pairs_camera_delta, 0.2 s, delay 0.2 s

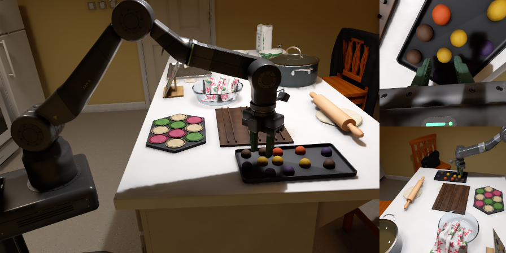R 210 70 888, 7 90 42, 65 28 -71, 42. Base. Camera 503, -7 -90 -42

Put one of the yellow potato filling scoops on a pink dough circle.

position x=+3 y=+22 z=+9 grip=-3
